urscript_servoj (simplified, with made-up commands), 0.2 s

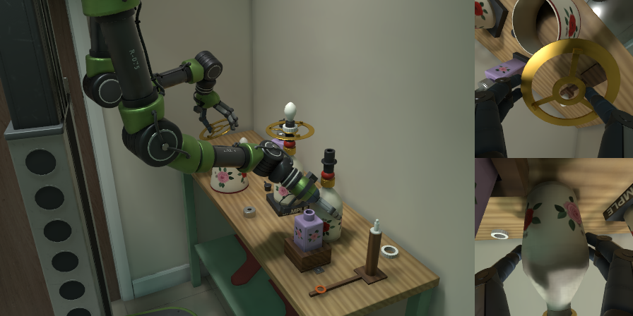R joints -22 1 70 -61 -53 -36, 579 -115 93, 66 18 -73, -26 97 0, 84, tips 0 -50 145, 12 51 146, -12 51 146. L joints 20 -15 111 -23 -95 -63, 391 348 179, 39 -10 -92, -64 69 -34, 90, tips 0 54 146, 12 -53 147, -12 -53 147. Torso joints 776. Base. Camera 90 -1108 792, 21 87 -44, 97 -25 -3
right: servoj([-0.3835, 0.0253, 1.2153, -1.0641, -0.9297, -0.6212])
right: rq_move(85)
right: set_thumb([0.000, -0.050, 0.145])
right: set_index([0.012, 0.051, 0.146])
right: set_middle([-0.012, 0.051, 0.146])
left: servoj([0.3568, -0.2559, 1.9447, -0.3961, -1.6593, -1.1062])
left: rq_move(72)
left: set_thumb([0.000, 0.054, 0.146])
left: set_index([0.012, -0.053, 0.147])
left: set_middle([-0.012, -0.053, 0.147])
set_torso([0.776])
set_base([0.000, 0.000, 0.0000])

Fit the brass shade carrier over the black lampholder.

right: servoj([-0.3821, 0.0226, 1.2204, -1.0613, -0.9288, -0.6237])
right: rq_move(114)
right: set_thumb([0.000, -0.020, 0.142])
right: set_index([0.012, 0.026, 0.144])
right: set_middle([-0.012, 0.027, 0.145])
left: servoj([0.2918, -0.3087, 2.0776, -0.2618, -1.7695, -0.8686])
left: rq_move(102)
left: set_thumb([0.000, 0.046, 0.147])
left: set_index([0.012, -0.047, 0.148])
left: set_middle([-0.012, -0.047, 0.148])
set_base([0.000, 0.000, 0.0002])
